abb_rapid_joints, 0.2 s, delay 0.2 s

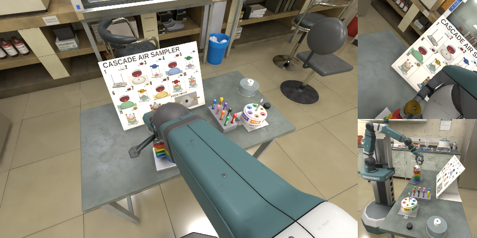R joints -96 8 107 29 0, -10 530 972, 0 0 -100, -10 99 0, 10, tips 15 31 124, 15 67 125, 7 45 63. Torso joints 477. Base. Head 70 52. Camera -34 244 1422, 21 58 -79, 94 -34 0
MoveAbsJ [-95.9,7.7,106.6,28.7,0.0], vmax, fine, tool0;
g_MoveTo 9.7;
Set_thumb [14.9,31.1,124.2];
Set_index [15.3,66.9,125.0];
Set_middle [6.6,44.6,63.3];
Set_torso [477.1];
Set_base [0.0,0.0,0.0];
Set_head [70.0,52.0];

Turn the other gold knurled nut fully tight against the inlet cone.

MoveAbsJ [-95.9,7.7,106.6,28.8,0.0], vmax, fine, tool0;
g_MoveTo 12.7;
Set_thumb [1.6,30.3,124.2];
Set_index [27.5,67.7,125.0];
Set_middle [6.6,44.6,66.3];
Set_base [-0.1,0.0,0.0];
